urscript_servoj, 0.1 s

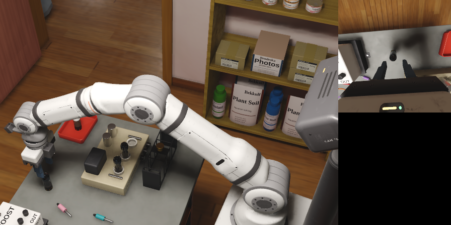R joints -10 47 73 0 60 4, 708 115 945, 0 0 -100, 10 -99 0, 44. Torso joints 507. Base. Camera -14 794 2162, 28 -62 -73, -91 -41 0
servoj([-0.1757, 0.8231, 1.2729, -0.0002, 1.0459, 0.0707])
rq_move(153)
set_torso([0.507])
set_base([0.000, 0.000, 0.0000])

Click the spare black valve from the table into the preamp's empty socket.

servoj([-0.1836, 0.8268, 1.2686, 0.0091, 1.0492, 0.0737])
set_base([0.000, 0.000, 0.0001])
